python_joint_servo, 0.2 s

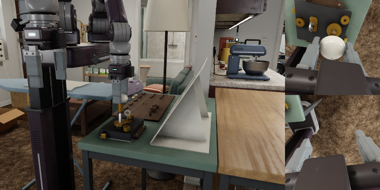R joints 66 10 25 114 1 31 -67, 189 -478 248, 1 1 -100, 0 -100 -1, 94. L joints -60 55 10 74 0 41 55, 302 -241 143, 0 0 -100, -9 -100 0, 51. Torso joints 875. Base. Camera 532 -983 352, -19 95 -25, 98 20 1
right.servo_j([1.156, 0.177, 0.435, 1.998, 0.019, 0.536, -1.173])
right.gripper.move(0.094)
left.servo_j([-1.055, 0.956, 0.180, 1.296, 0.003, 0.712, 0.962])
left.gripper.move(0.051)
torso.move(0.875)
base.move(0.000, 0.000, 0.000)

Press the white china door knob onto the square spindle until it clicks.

right.servo_j([1.156, 0.178, 0.435, 1.998, 0.020, 0.537, -1.174])
left.servo_j([-1.062, 0.969, 0.174, 1.280, 0.003, 0.721, 0.969])
left.gripper.move(0.042)
